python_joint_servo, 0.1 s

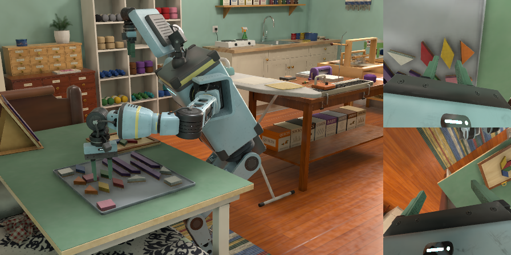R joints 52 128 17 108 139 -109 26, 293 -403 1196, 0 0 -100, 0 100 0, 110. L joints 114 63 -78 81 86 -95 -75, 552 472 873, 0 0 -100, 100 -4 0, 41. Torso joints 340. Base. Camera 646 1889 1455, -28 -92 -28, -96 29 -1
right.servo_j([0.900, 2.232, 0.293, 1.888, 2.434, -1.909, 0.455])
right.gripper.move(0.110)
left.servo_j([1.997, 1.103, -1.356, 1.421, 1.496, -1.662, -1.304])
left.gripper.move(0.041)
torso.move(0.340)
base.move(0.000, 0.000, 0.000)

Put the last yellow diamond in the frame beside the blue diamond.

left.servo_j([1.970, 1.104, -1.371, 1.424, 1.490, -1.623, -1.301])
